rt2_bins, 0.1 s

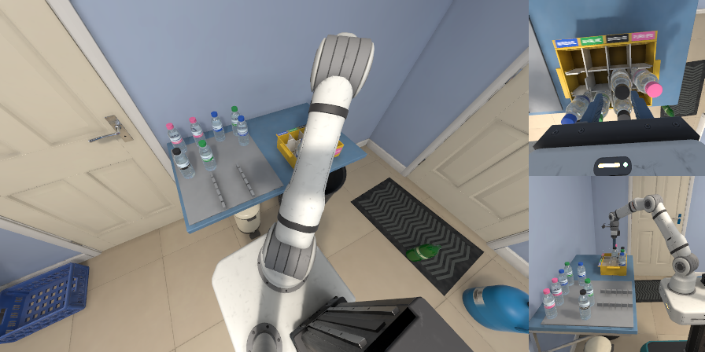R 466 -461 203, 1 -1 -100, -6 -100 1, 50. Base. Camera -13 112 692, 52 -30 -80, -50 -86 0

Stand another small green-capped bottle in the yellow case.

0 133 144 130 128 128 128 138 128 128 128
